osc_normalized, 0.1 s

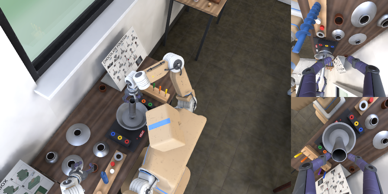R 338 -152 324, 1 -1 -100, 70 71 0, 44, tips 0 -31 146, 0 29 146. L 370 302 274, 22 -65 -73, 94 33 -2, 40, tips 0 29 145, 0 -28 146. Base. Camera -32 489 1647, 20 -46 -87, -87 -48 5

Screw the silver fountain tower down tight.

[0.024, -0.031, 0.022, -0.008, -0.047, 0.085, 0.13, 0.000, 0.000, 0.000, 0.000, 0.000, 0.000, -0.061, 0.014, 0.013, -0.024, -0.004, -0.096, 0.53, 0.000, 0.000, 0.000, 0.000, 0.000, 0.000, 0.000, 0.000, 0.000]
